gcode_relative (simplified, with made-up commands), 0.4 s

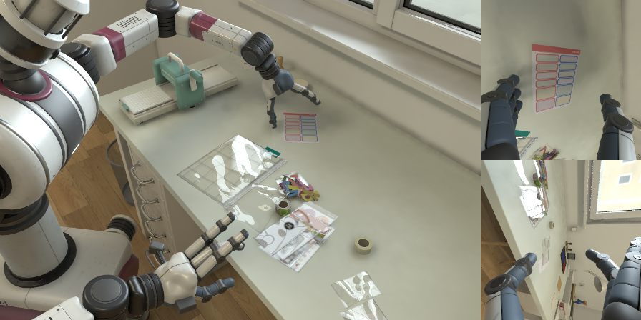R 636 -182 153, 74 62 -26, 20 17 97, 80, tips 0 -49 145, 23 103 129, 0 48 147, -23 103 129. L 704 474 64, 47 6 -88, 87 12 48, 126, tips 0 74 145, 23 -72 147, 0 -72 146, -23 -72 146. Camera 760 -662 835, -15 74 -65, 98 17 -3

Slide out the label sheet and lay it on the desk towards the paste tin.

T1 G91 G1 X0.0 Y0.0 Z0.0 A0.0 B0.0 C0.0 S79.8
T2 G91 G1 X-22.5 Y-2.7 Z42.3
